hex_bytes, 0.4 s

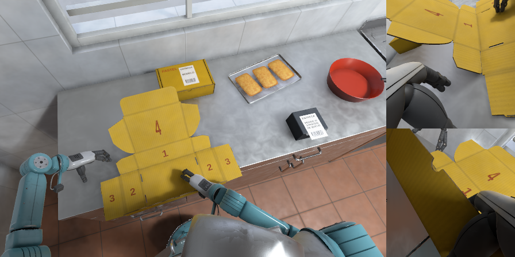R 13 876 176, -20 97 14, -70 -24 67, 96, tips 16 -7 123, 21 106 124, 4 108 125. L -378 845 236, 14 98 -12, -67 0 -74, 96, tips 16 12 123, 22 -106 124, 4 -106 125. Base. Camera 1777, 1 89 45, 100 -1 0

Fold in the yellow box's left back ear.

8008008008008008001EE8008008008008008007F57F27FF9AA64C8558027BA822000800800800800800800800800800800800800
